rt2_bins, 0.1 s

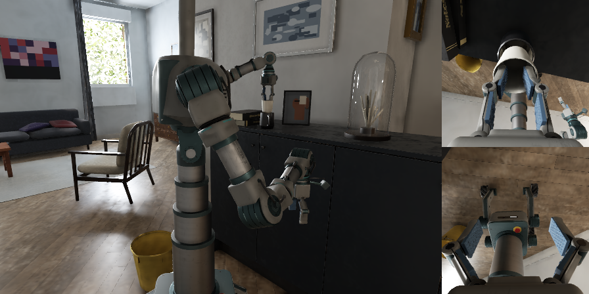R 380 -55 722, 0 0 -100, 0 -100 0, 96. L 422 552 1105, 0 2 -100, 75 -67 -1, 29. Base. Camera 13 -945 1189, 10 97 -22, 99 -10 0

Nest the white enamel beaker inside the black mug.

0 128 128 128 128 128 128 0 128 127 121 128 128 128 178 128 128 128
